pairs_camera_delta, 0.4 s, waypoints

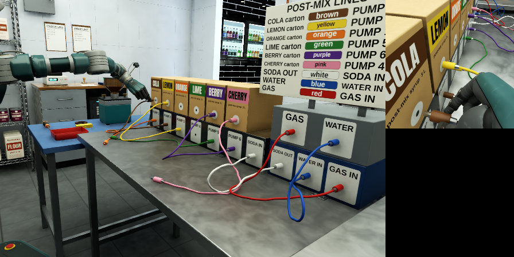R -251 -163 1554, 46 73 51, 57 19 -80, 3, tips 16 36 125, 15 62 126, 6 45 63, -10 43 56, -22 42 51. Base. Camera 1195, 3 -97 -23

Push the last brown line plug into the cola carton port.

position x=+5 y=+0 z=+6 rotation rx=-1.3 ry=+0.5 rz=+1.9 grip=-3 thumb thumb_x=+1 thumb_y=+14 thumb_z=-4 index index_x=+2 index_y=-15 index_z=-4 middle middle_x=+0 middle_y=+0 middle_z=+0 ring ring_x=+0 ring_y=+0 ring_z=+0 little little_x=+1 little_y=-1 little_z=+1 | base forward=+0 left=+0 turn_left=+0.0
